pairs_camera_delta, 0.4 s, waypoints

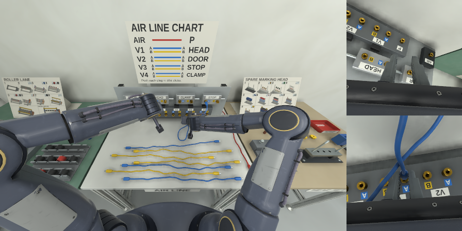R 98 24 787, -7 -6 100, -100 -5 -7, 14. L -118 -5 607, -16 12 98, -90 39 -19, 25. Base. Camera 626, 0 -74 -67

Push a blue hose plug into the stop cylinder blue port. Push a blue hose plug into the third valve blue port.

R: position x=+1 y=-11 z=+11 rotation rx=+1.0 ry=+0.1 rz=+0.1 grip=-14 | L: rotation rx=+0.0 ry=+0.0 rz=-0.1 | base forward=+0 left=+0 turn_left=+0.0
